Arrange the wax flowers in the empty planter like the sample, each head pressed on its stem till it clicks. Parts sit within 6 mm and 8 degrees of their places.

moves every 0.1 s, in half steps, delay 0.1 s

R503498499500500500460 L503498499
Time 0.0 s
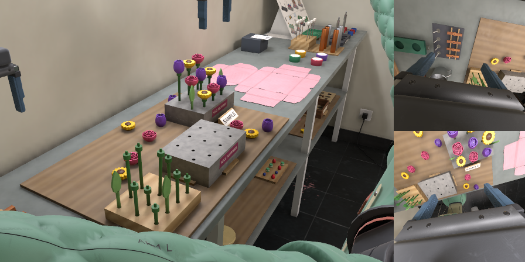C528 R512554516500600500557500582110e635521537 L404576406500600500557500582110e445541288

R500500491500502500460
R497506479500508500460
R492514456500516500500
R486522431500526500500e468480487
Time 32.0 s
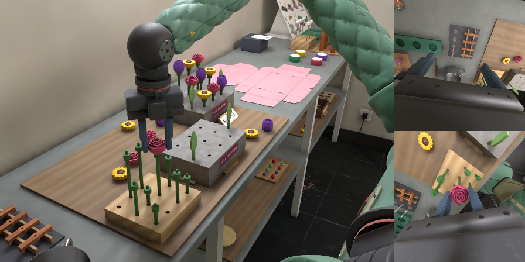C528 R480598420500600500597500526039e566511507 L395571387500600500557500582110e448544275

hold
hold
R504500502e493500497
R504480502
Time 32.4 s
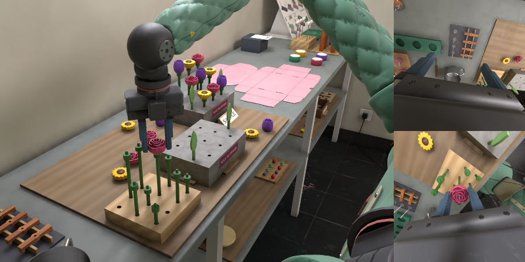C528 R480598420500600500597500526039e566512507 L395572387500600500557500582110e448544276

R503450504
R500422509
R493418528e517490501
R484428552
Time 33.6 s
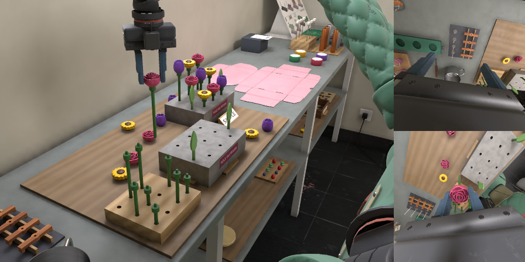C528 R475574459500600500597500526039e586514521 L395571387500600500557500582110e448544275

R569500592502502501500e572530549
R579502581e577532547
R584504571e577532543
R580504555e570528535
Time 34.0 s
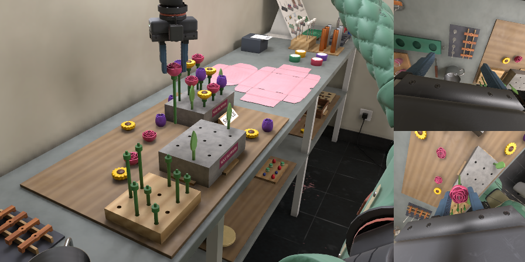C528 R490575480499600500597501525039e608521534 L395571387500600500557500582110e448544275

R569504541e556524526
R549502527e536520517
R528502515e514514509
R514500507e500508504
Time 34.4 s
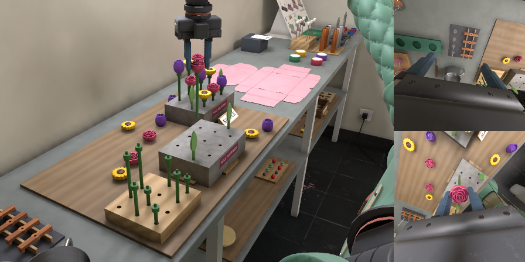C528 R502576488500600500597500525039e619524538 L395571387500600500557500582110e448544275

hold
hold
hold
hold
R504508502500498500509
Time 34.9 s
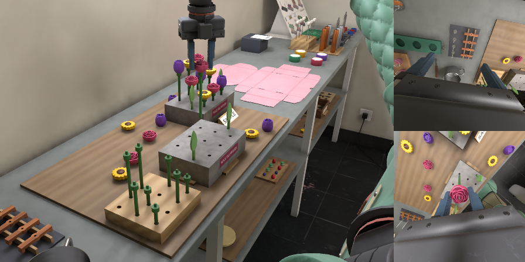C528 R503576488500600500597500525039e620524538 L395571387500600500557500582110e448544275

R504520502
R502530501
R502530501
R502526501497500501509
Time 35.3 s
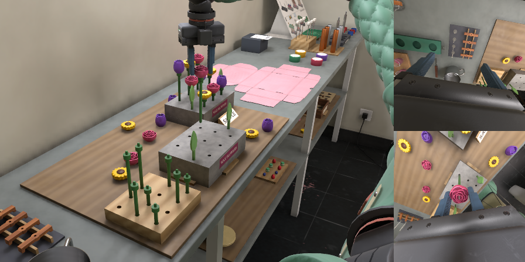C528 R503581489500600500597500526039e619526539 L395571387500600500557500582110e448544275

R504520502e489508504
R504520500e488506503
R504522500
R504532500
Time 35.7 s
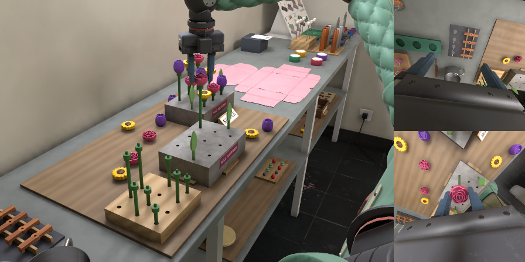C528 R503586489500600499596500526040e619527540 L395571387500600500557500582110e448544275

R504538502
R503534499
R503520499
R503508499
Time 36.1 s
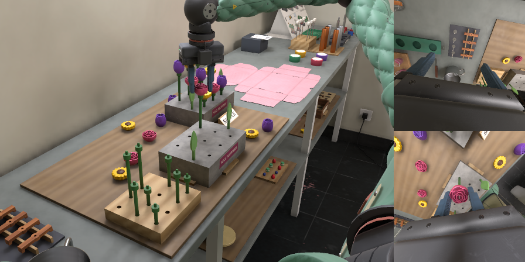C528 R503594489500600499597500526040e618531542 L395572387500600500557500582110e448544275

hold
hold
hold
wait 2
R504500500500500500510
